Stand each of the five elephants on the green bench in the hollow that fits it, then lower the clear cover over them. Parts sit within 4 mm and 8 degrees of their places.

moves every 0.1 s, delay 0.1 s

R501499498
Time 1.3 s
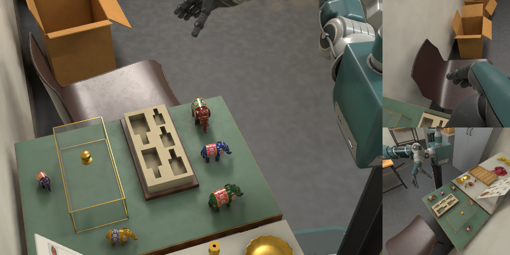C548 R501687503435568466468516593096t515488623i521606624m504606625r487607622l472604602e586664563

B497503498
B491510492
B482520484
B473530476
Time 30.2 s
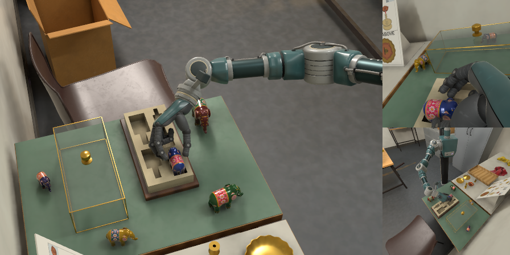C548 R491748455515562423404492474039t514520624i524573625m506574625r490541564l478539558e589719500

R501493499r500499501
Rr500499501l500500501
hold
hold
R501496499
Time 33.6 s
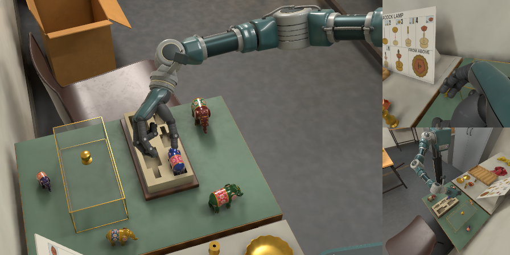C548 R484725436538562431416492447039t514520624i524573625m506574625r490540566l479539560e562697508

B498450571
B498448573
B498447574
B498446576
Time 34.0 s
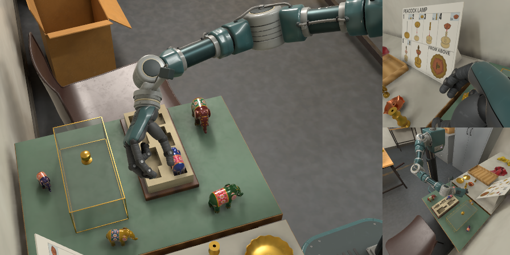C548 R483725421551562441429492430039t514520624i524573625m506574625r490540566l479539560e543697508

B498446576
B497446576
B498447574
B498449572
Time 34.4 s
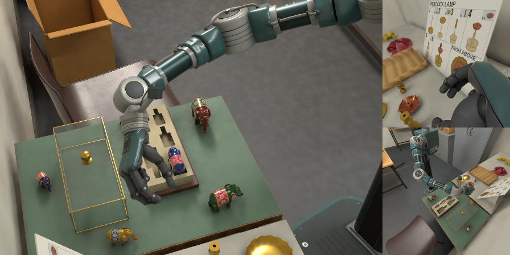C548 R486725405564562454447492416039t514520624i524573625m506574625r490540566l479539560e524697504

B498451570
B497453567
B497455563
B498458559
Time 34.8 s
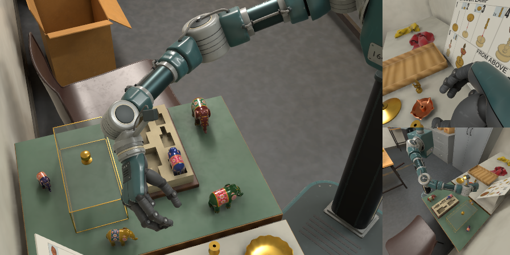C548 R491725392572562468465492407039t514520624i524573625m506574625r490540566l479539560e508697496

B498461555
B498465549
B498469543
B498474537
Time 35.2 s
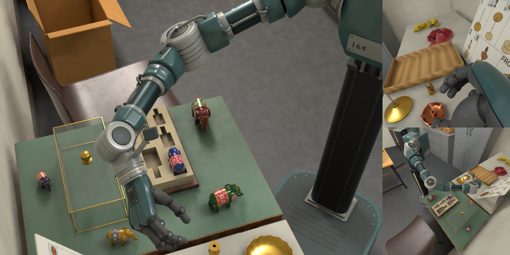C548 R496725382576562480480492402039t514520624i524573625m506574625r490540566l479539560e498697489

B498479531
B498483524
B498488517
B499493510
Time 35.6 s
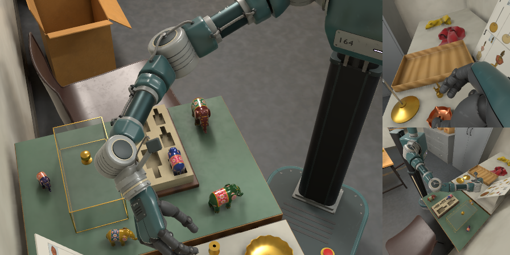C548 R500725377577562486489492401039t514520624i524573625m506574625r490540566l479539560e493697484

hold
hold
hold
hold
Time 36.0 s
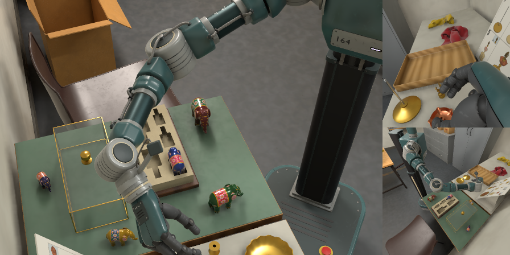C548 R501725377577562487490492401039t514520624i524573625m506574625r490540566l479539560e492697484

hold
R493500508500502502500t501501500
R484501515501505504500t501505499i500498500m500498500r500500499l500500499
R475501522501507506500t500501500i500499500m500499500r501500500l501500500
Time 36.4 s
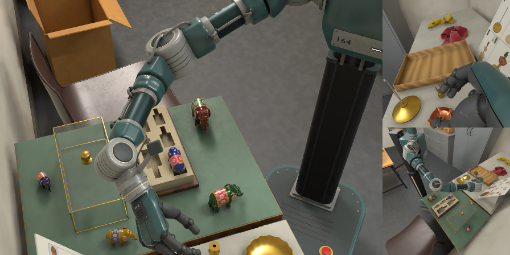C548 R498726379576563486488492401038t515520624i524573625m506574625r490540566l479539560e491696488

R470502526501508507500t500503500i500499500m500499500r501500500
R465503530502509507500t500498500r500500501
R462503532503510508500e489488532
R461502532503511508500t500498500e490486532
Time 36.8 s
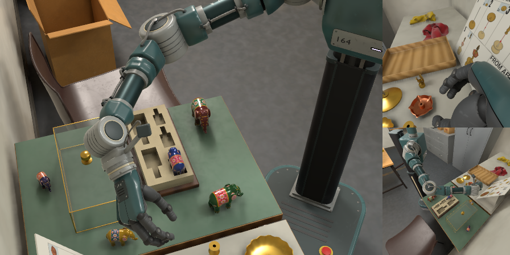C548 R484727390567571479476493403035t515522624i524572625m506573625r490540566l479539559e486693502

R462503532503510508500
R462504532504510508500
R462503532504510508500
R462503532504510508500
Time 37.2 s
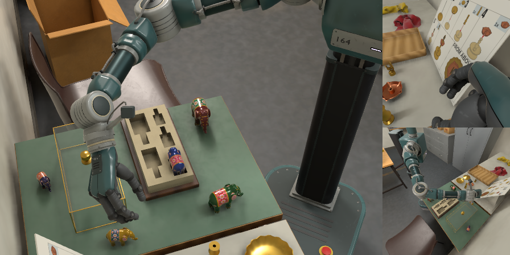C548 R466729404554580473462495408037t515521624i524572625m506573625r490540566l479539560e484688515

R461503532505510508500
R461503532505510508500
R461503532505510508500e499488516
R462503532506510507500
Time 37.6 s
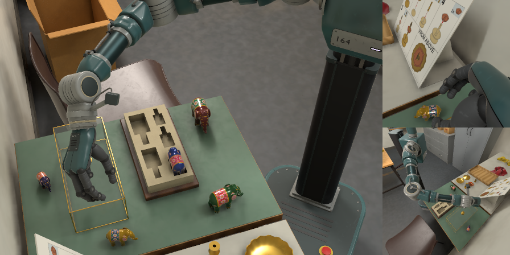C548 R449731418541587472449496414037t515521624i524572625m506573625r490540566l479539560e483683524

R462503531506511507500
R462504531506510507500
R461505532506510507500
R462508531506510507500
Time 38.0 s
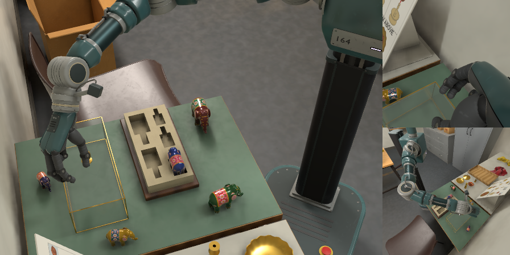C548 R431733432528592474436498423037t515521624i524572625m506573625r490540566l479539560e484680528

R463512530507510506500
R465517529507509506500
R467520527506509505500
R470524524506508505500
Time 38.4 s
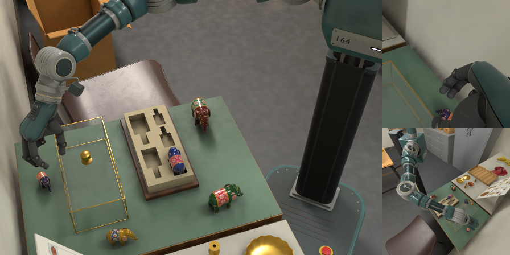C548 R415740446517597480426499433037t515521624i524572625m506573625r490540566l479539560e484681527

R475526521505506504500
R483525515504505503500e500510483
R489520510503504502500
R495510505
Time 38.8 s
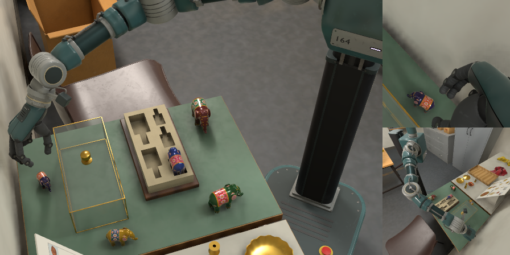C548 R404751454512598486420501440037t515521624i524572625m506573625r490540566l479539560e484685521

hold
R502499501500500501500
hold
hold
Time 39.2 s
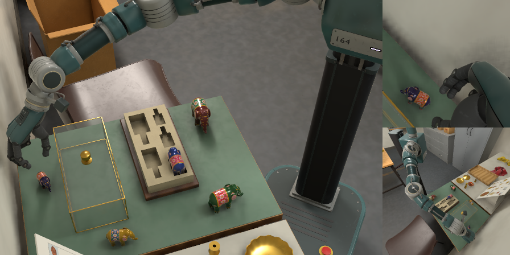C548 R403753455511598486420500440037t515521624i524572625m506573625r490540566l479539560e484686521

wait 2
R503497500
hold
R503498501
hold
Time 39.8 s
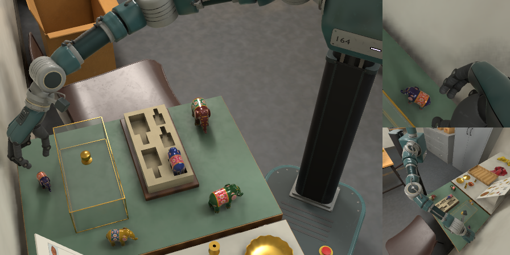C548 R403753455511598486420500440037t515521624i524572625m506573625r490540566l479539560e484685521

hold
hold
R506502491
R510506481500501501500
R511511479500502501500
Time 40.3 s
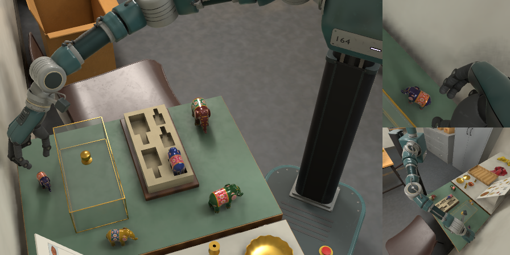C548 R404754452510598486420500441037t515521624i524572625m506573625r490540566l479539560e484686519

R509513483
R506515491
R504514496
R503508500
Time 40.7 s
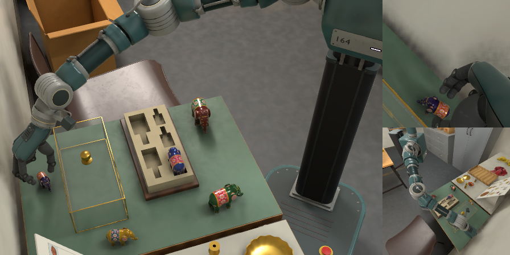C548 R406760446510599486418500442037t515521624i524572625m506573625r490540566l479539560e484690515

hold
hold
Rt500502500i500498500m500498500
Rt500508500i500492500m500493500
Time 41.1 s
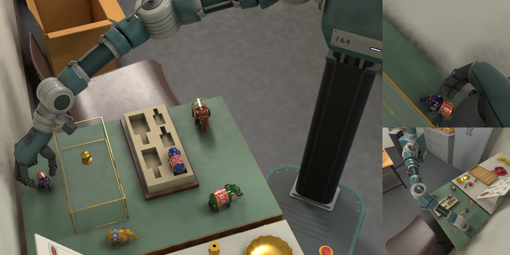C548 R406762446510599486419500442036t515521624i524572625m506572625r490540566l479539560e485690515

Rt500511500i500489500m500489500
Rt500511500i500489500m500489500
Rt500503500i500495500m500496500
Ri500499500m500501500
